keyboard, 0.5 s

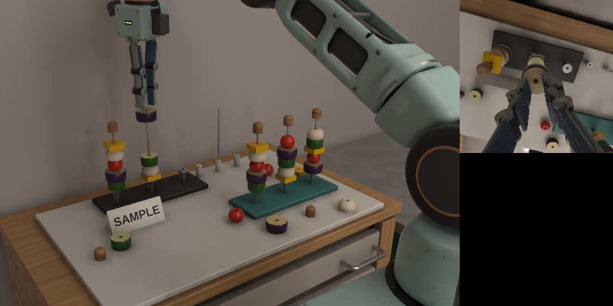R -170 282 1003, -2 100 1, 41 0 91, 19. Base. Camera 517, 0 37 93, 100 0 0

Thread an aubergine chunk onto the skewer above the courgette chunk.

> f18 s1
